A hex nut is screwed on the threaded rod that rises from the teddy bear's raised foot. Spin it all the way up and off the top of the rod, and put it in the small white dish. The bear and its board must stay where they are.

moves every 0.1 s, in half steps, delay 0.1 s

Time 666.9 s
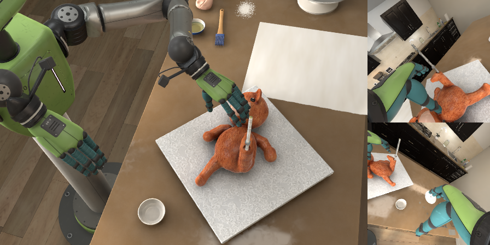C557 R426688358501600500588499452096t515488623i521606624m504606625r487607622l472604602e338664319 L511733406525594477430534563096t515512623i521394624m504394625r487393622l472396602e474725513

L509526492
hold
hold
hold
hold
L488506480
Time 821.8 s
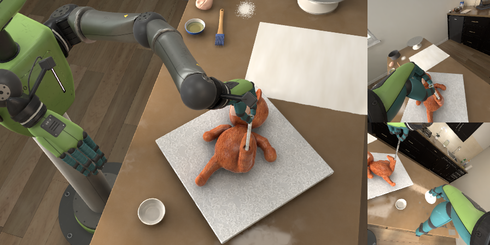C557 R426688358501600500588499452096t515488623i521606624m504606625r487607622l472604602e338664319 L524702387530594484454500411003t516467624i516443625m507455563r490457556l478458551e463684444

L502498501t503485495i501511496
Lt501495499i500504499
Lt500501500i501500500
Lt500501500i501499500
L502500501t500501500i500498500
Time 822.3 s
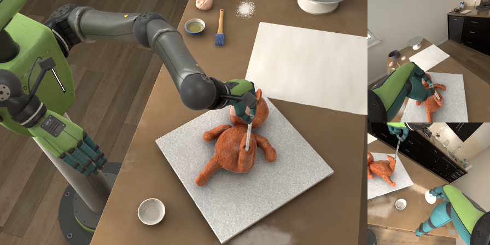C557 R426688358501600500588499452096t515488623i521606624m504606625r487607622l472604602e338664319 L524702387530594484454500411005t516468625i516442626m507455563r490457556l478458551e463684445

Lt500501500i499497500
Lt500504500i499494500m500500502r500501501l500501501
Lm500500504r500501502l500500503
Lt500502500m500500505r500502506l500501504
Lt500499500m500503505r500501504l501503504
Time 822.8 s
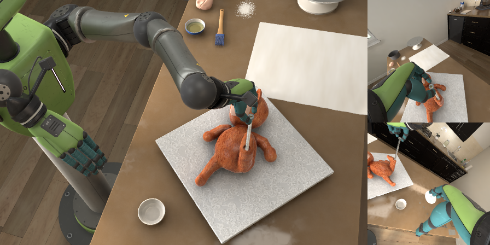C557 R426688358501600500588499452096t515488623i521606624m504606625r487607622l472604602e338664319 L525702387530594484454500411012t515473625i516437626m507455565r490458557l478459552e463684445

L500500500500506500500m499502505r500501506l501502505
L502502501500536500500m499499504r500501505
L503502502500566500500m500499504
L505502507502584501500i499500500r500500502l501500501e546510613
L502502504502590501500m500500502e537514608
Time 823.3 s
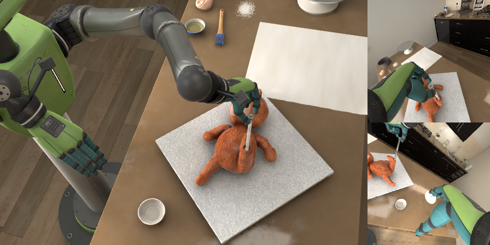C557 R426688358501600500588499452096t515488623i521606624m504606625r487607622l472604602e338664319 L525702387526594477433500426011t515472625i516435626m506456572r490460565l478461558e469685455

L502502501500594503500l500500501e530522600
L504502501500594503500e521530586
L506500502499594502500e517534569
L506500499499592502500e513532548
L506500499500592500500
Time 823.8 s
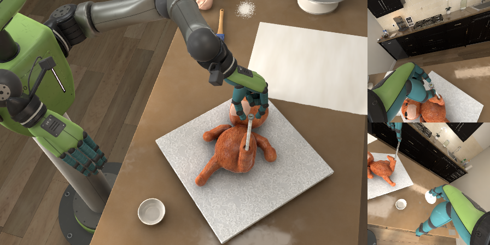C557 R426688358501600500588499452096t515488623i521606624m504606625r487607622l472604602e338664319 L525702387499594466400500503012t515472625i515435626m506456574r490460566l478461560e476691479

L507500498500592500500
L507498495499590502500
L507500495499586502500t499498500i500502500
L505500497498564499500t500493500i501506500
L501500498498530499500i501506500
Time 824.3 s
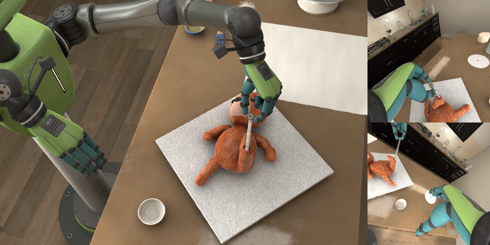C557 R426688358501600500588499452096t515488623i521606624m504606625r487607622l472604602e338664319 L526702387473594479436499576011t515471625i515435626m506456574r490460566l478461560e477696475

Lt500494500i501507500
L499500502t500494499i500502499
Lt500497499i501505499
Lt501491497i502511496m500500499r500500499l501500499
Lt502486495i503518494m500500497r500500497l501500497
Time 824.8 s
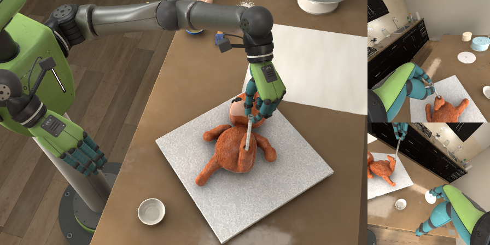C557 R426688358501600500588499452096t515488623i521606624m504606625r487607622l472604602e338664319 L526702387471594481446500584003t515465625i516439626m506456574r490460566l478461560e476696471

Lt502482493i503521492
L499500502500476500500m500500497r500500497l501500497
L498500503500442500500i503519493m500500497r500500497
L496500505500420500500m500500497l500500498e504494562
L493500505498410499500m500500497r500500497l500500498e498478544
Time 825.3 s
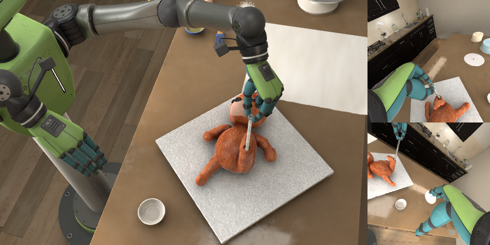C557 R426688358501600500588499452096t515488623i521606624m504606625r487607622l472604602e338664319 L526702387476594476430500571001t515464624i516441626m506456570r490460562l479461556e477697477

L493502502498410499500e494474513
L494500501499408502500m500500497r500499497l500499498e492470484
L494500501499406502500e488466457
L496500499500406500500m500500497r500499498l500499498e484466436
L496500499500408500500e479470420
